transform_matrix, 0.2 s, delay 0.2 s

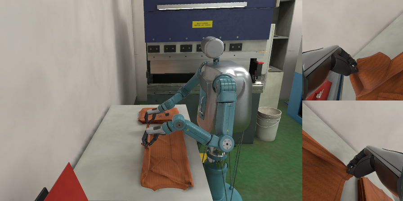R 511 -137 66, 37 -1 -93, 93 -2 37, 0, tips 15 35 124, 21 49 125, 4 47 125. L 489 353 168, 37 0 -93, -93 2 -37, 0, tips 14 -38 125, 22 -51 126, 3 -50 125. Base. Camera 423 1410 811, 3 -94 -34, -100 -3 -3
right matrix: 0.020 0.928 0.372 0.511 1.000 -0.018 -0.007 -0.137 0.000 0.372 -0.928 0.066; gripper: 0.000; thumb: 0.015 0.035 0.124; index: 0.021 0.049 0.125; middle: 0.004 0.047 0.125
left matrix: -0.021 -0.928 0.372 0.489 -1.000 0.021 -0.005 0.353 -0.004 -0.372 -0.928 0.168; gripper: 0.000; thumb: 0.014 -0.038 0.125; index: 0.022 -0.051 0.126; middle: 0.003 -0.050 0.125
base: 0.000 0.000 0.000

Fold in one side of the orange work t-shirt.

right matrix: 0.020 0.893 0.449 0.502 1.000 -0.017 -0.012 -0.138 -0.003 0.449 -0.893 0.064; thumb: 0.018 0.065 0.111; index: 0.018 0.028 0.114; middle: 0.005 0.037 0.119
left matrix: -0.021 -0.894 0.447 0.448 -1.000 0.021 -0.005 0.353 -0.004 -0.447 -0.895 0.154; thumb: 0.019 -0.071 0.109; index: 0.019 -0.031 0.115; middle: 0.005 -0.040 0.120
